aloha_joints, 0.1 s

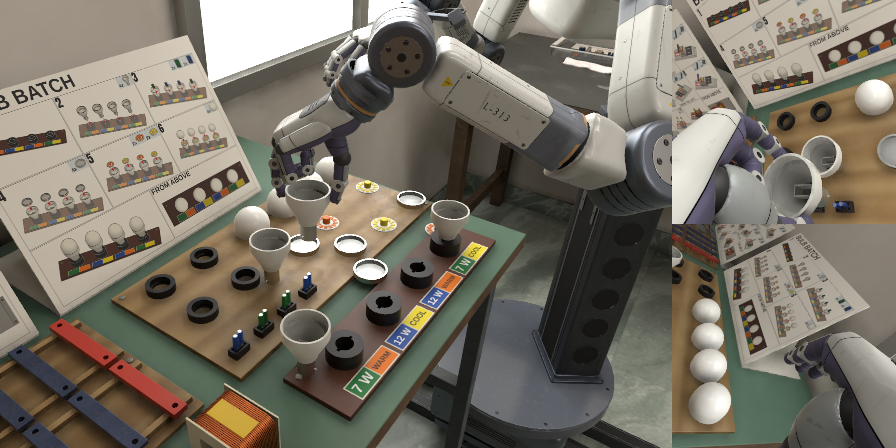R joints 14 13 -46 128 -2 -75 25, 449 30 988, 30 16 -94, 83 44 34, 96, tips 15 -12 123, 21 106 124, 4 106 125, -13 107 122, -28 104 102. L joints 11 45 10 104 51 -81 -6, 527 432 996, 1 0 -100, -99 17 -1, 36, tips 15 -12 124, 15 -81 125, 6 -45 62, -10 -42 56, -22 -42 51. Torso joints 781. Base. Camera 489 1061 1358, 0 -84 -55, -100 -1 1
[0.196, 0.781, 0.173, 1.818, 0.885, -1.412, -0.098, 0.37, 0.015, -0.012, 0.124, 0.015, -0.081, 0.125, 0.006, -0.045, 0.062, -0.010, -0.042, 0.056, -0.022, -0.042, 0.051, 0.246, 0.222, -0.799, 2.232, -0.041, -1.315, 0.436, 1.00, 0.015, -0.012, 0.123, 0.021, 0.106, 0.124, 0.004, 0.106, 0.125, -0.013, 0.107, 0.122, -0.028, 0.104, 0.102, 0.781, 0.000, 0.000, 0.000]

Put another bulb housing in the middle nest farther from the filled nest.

[-0.026, 0.782, 0.365, 1.905, 0.950, -1.396, -0.163, 0.21, 0.016, -0.024, 0.124, 0.016, -0.069, 0.125, 0.006, -0.045, 0.062, -0.010, -0.042, 0.056, -0.021, -0.041, 0.052, 0.246, 0.221, -0.800, 2.231, -0.043, -1.316, 0.436, 1.00, 0.015, -0.012, 0.123, 0.021, 0.106, 0.124, 0.004, 0.106, 0.125, -0.013, 0.107, 0.122, -0.028, 0.104, 0.102, 0.782, 0.000, 0.000, 0.000]
